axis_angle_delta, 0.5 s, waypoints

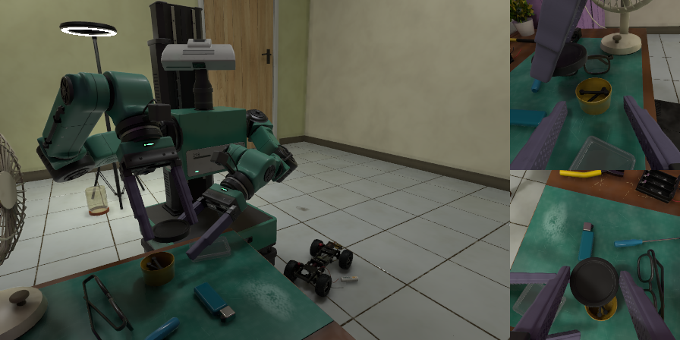R 538 -338 108, 53 2 -85, 4 -100 0, 61. L 498 -308 45, 14 -90 -41, -99 -16 0, 70. Camera 932 -483 318, -75 59 -29, 62 78 -1

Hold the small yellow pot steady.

right gripper: 5.8
left position: 0.6 -2.9 -2.4
